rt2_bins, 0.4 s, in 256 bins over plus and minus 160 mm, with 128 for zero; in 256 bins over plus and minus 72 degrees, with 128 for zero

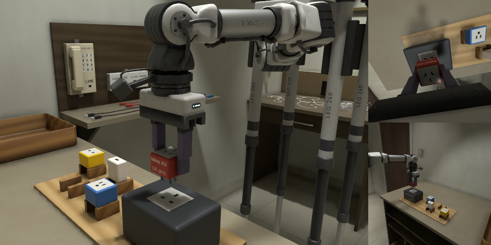R 854 211 162, 0 0 -100, 6 -100 0, 49. Camera 1162 596 368, -63 -73 -27, -75 66 1

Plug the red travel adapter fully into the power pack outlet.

0 129 128 118 128 128 128 164
